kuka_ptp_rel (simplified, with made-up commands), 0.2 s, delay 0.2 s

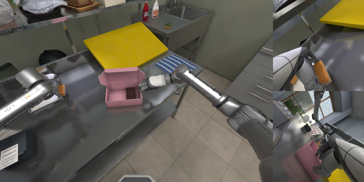R joints 40 37 -38 90 114 -56 -88, 632 -43 919, 23 58 -78, -32 81 50, 30, tips 15 28 134, 26 74 135, 7 73 136, -10 44 71. L joints 16 62 -26 111 29 -69 61, 621 469 936, 6 1 -100, -94 -34 -6, 53, tips 10 -1 133, 17 -92 135, 7 -47 74, -11 -44 65. Torso joints 782. Base. Head 0 49. Camera 133 2 1478, 66 0 -75, 0 -100 0

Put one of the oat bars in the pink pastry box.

R: GRIP(27.8)
L: PTP_REL {A1 0.15, A2 -2.76, A3 -2.39, A4 5.45, A5 -5.13, A6 -4.05, A7 2.61}
L: GRIP(37.7)
